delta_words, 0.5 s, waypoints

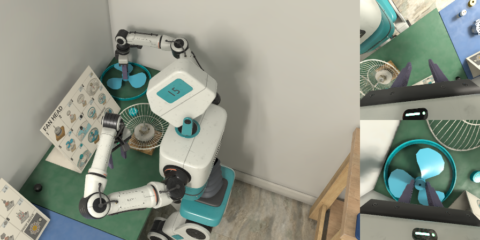R -225 1563 1528, 0 100 0, 4 0 -100, 39. L -191 1389 864, 0 100 0, -69 0 -72, 59. Base. Camera 1622, 4 79 61, 100 -5 0

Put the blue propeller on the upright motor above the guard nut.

R right 8 up 106 near 26 cw 2 close 10 L right 0 B500500500
